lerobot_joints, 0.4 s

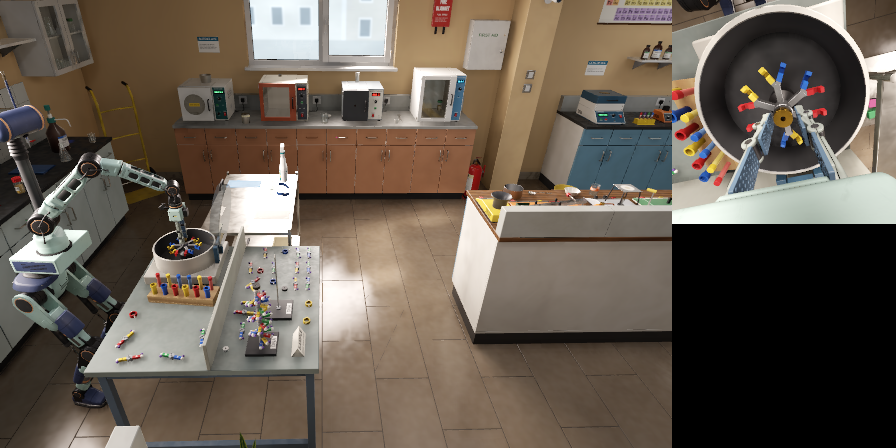R joints -17 40 4 82 -3 57 16, 571 201 189, 1 1 -100, -11 99 1, 40. Torso joints 341. Base. Camera 1450 -1583 1351, -4 86 -51, 100 6 1
{"j1.pos": -17.4, "j2.pos": 40.4, "j3.pos": 4.3, "j4.pos": 82.1, "j5.pos": -3.0, "j6.pos": 56.8, "j7.pos": 15.9, "grip.pos": 29, "t1.pos": 340.7, "forward.pos": 0.0, "left.pos": 0.0, "turn_left.pos": 0.0}

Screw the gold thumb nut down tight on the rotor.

{"j1.pos": -9.8, "j2.pos": 41.3, "j3.pos": 16.0, "j4.pos": 82.2, "j5.pos": -12.3, "j6.pos": 57.3, "j7.pos": -29.5, "grip.pos": 29, "t1.pos": 340.6, "forward.pos": 0.0, "left.pos": 0.0, "turn_left.pos": 0.0}
